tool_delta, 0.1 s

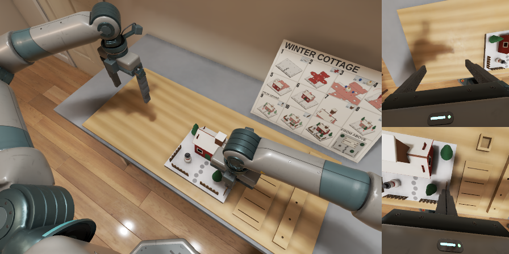R 108 701 235, 2 100 2, 83 0 -55, 1. L -222 581 532, 0 100 0, 83 0 -55, 128. Base. Camera 759, -2 84 54, 100 2 0

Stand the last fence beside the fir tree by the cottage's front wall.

R500498504500504500499 L500500500 B500500500
